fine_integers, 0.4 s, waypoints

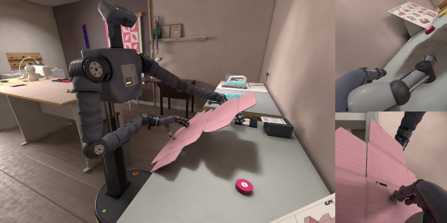R 394 53 878, 85 -15 -51, 39 84 39, 96, tips 13 -14 122, 20 97 126, 4 106 125, -13 107 122, -28 104 102. L 668 263 878, 29 -44 -85, -47 71 -53, 65, tips 105 -49 68, 23 -125 115, 4 -132 118, -15 -127 112, -33 -115 95. Base. Camera 637 -700 1316, -37 85 -37, 92 39 -1
39426,5317,87775,6738,19953,1757,9600,1336,-1365,12155,2025,9735,12647,390,10641,12523,-1252,10673,12161,-2813,10439,10221,66784,26286,87832,-8284,27523,-7886,6472,10513,-4862,6762,2331,-12471,11453,377,-13196,11825,-1484,-12713,11236,-3293,-11463,9458,0,0,0

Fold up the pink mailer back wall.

40138,5064,87164,6730,19937,1792,8549,1904,-728,12330,2224,9394,12707,377,10580,12503,-1256,10666,12164,-2815,10434,10224,66995,24031,87980,-7921,27728,-8063,6548,10513,-4878,6750,2331,-12673,11352,384,-13120,11819,-1493,-12731,11225,-3342,-11467,9475,3,0,2
